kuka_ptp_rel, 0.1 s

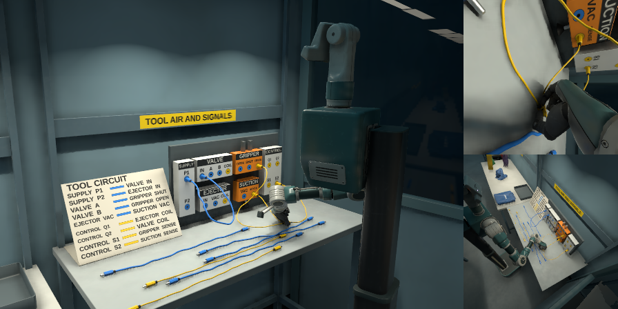R joints 3 41 -29 98 -8 -91 53, 403 -389 1, -35 -44 -83, 82 -57 -5, 3, tips 18 33 107, 18 60 108, 6 43 74, -10 40 66, -22 39 60. Torso joints 852. Base. Camera -340 1050 661, 58 -79 -21, -81 -59 1

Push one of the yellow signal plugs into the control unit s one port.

GRIP(0.6)
SET_thumb({thumb_x -0.1, thumb_y -0.8, thumb_z -1.9})
SET_index({index_x -0.9, index_y 2.2, index_z -1.9})
